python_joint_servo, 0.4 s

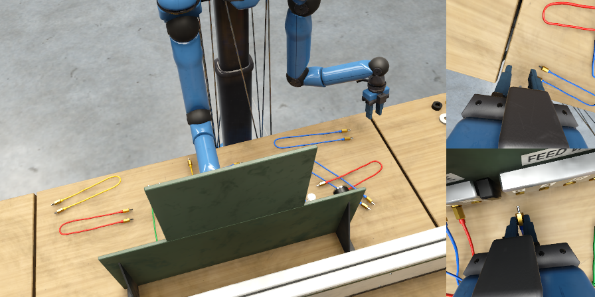R joints 3 14 86 1 -80 -4, 601 -242 69, 35 0 -94, 0 -100 0, 15. L joints 59 -4 122 12 -108 -44, 297 492 133, 25 5 -97, 17 -99 0, 37. Torso joints 833. Base. Camera 1215 -311 1473, -56 10 -82, 24 97 -6
right.servo_j([0.059, 0.250, 1.508, 0.021, -1.401, -0.062])
right.gripper.move(0.015)
left.servo_j([1.025, -0.067, 2.125, 0.203, -1.878, -0.774])
left.gripper.move(0.037)
torso.move(0.833)
base.move(0.000, 0.000, 0.000)

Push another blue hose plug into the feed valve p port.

right.servo_j([0.071, 0.282, 1.465, 0.026, -1.391, -0.075])
right.gripper.move(0.000)
